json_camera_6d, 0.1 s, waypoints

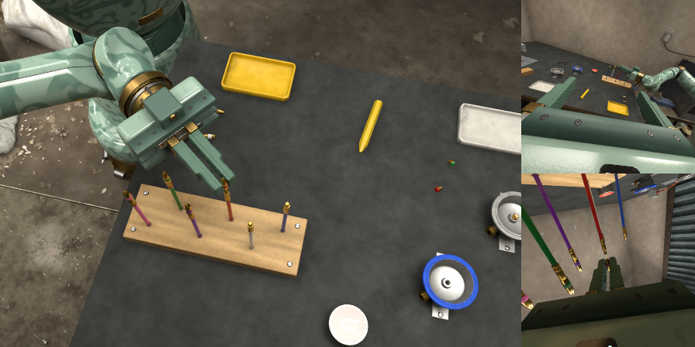R -46 6 520, 65 69 -31, 76 -60 25, 7. L 150 -416 604, -18 94 -30, -98 -19 1, 110. Camera 627, 0 -40 -92
{"right": {"position": [-0.046, 0.006, 0.520], "rotation": [0.011, 0.402, 0.916, 0.761, -0.597, 0.253], "gripper": 0.007}, "left": {"position": [0.150, -0.416, 0.604], "rotation": [0.046, -0.298, -0.954, -0.982, -0.190, 0.012], "gripper": 0.110}}

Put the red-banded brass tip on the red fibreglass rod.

{"right": {"position": [-0.045, 0.008, 0.523], "rotation": [0.012, 0.401, 0.916, 0.762, -0.597, 0.252], "gripper": 0.005}, "left": {"position": [0.150, -0.417, 0.604], "rotation": [0.044, -0.300, -0.953, -0.980, -0.198, 0.017], "gripper": 0.110}}
